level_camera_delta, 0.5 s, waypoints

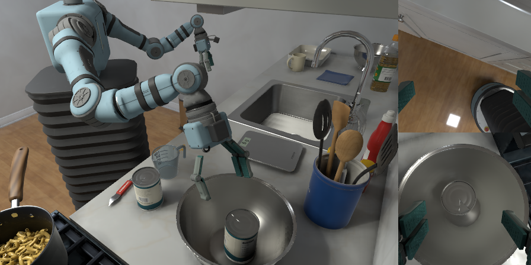R 47 400 409, 30 87 -39, -79 0 -61, 97. L 45 470 1303, 26 95 -17, -24 -11 -97, 120. Camera 596, -1 55 83, 100 2 0

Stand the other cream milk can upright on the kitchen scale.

R358550608496569498500 L500500500500500500500
